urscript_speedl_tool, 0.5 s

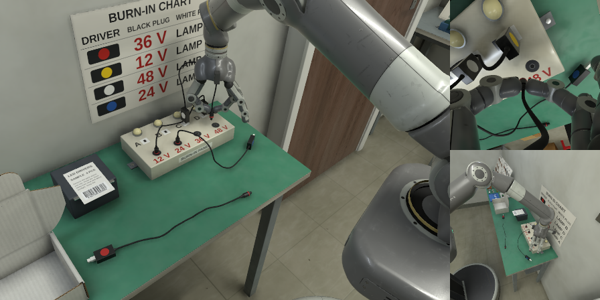R 17 653 887, 1 100 -10, 99 0 10, 4, tips 0 -17 159, 30 95 176, 0 11 161, -30 94 176. Base. Camera 754, 6 67 74, 100 -8 0

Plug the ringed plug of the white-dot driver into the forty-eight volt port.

speedl(in_tool([0.009, 0.024, 0.027, -0.03, 0.48, 0.01]), a=5)
rq_move(255)
set_thumb([0.000, 0.000, 0.000])
set_index([0.000, 0.000, 0.000])
set_middle([0.000, 0.000, 0.000])
set_ring([0.000, 0.000, 0.000])
set_base([0.000, 0.000, 0.000])
